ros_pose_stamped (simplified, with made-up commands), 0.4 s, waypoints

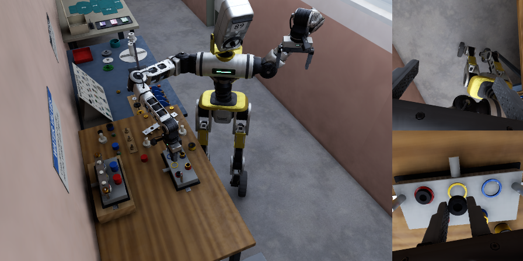R 485 -209 961, 0 0 -100, -80 -60 0, 27. L 274 296 1380, 0 0 -100, 0 -100 0, 110. Base. Camera 1439 64 2097, -71 -12 -70, -14 99 -3
right_pose: {position: {x: 0.4852, y: -0.2090, z: 0.9613}, orientation: {x: 0.893, y: -0.450, z: 0.001, w: 0.002}}
right_gripper: {position: 0.0272}
left_pose: {position: {x: 0.2738, y: 0.2964, z: 1.3803}, orientation: {x: 1.000, y: 0.000, z: 0.000, w: 0.000}}
left_gripper: {position: 0.1100}
base: {forward: 0.0000, left: 0.0000, turn_left: 0.000}

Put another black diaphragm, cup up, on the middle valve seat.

right_pose: {position: {x: 0.4853, y: -0.2100, z: 0.9454}, orientation: {x: 0.891, y: -0.454, z: 0.001, w: 0.001}}
right_gripper: {position: 0.0241}
left_pose: {position: {x: 0.2732, y: 0.2964, z: 1.3795}, orientation: {x: 1.000, y: 0.000, z: 0.000, w: 0.000}}
base: {forward: -0.0001, left: 0.0001, turn_left: 0.000}
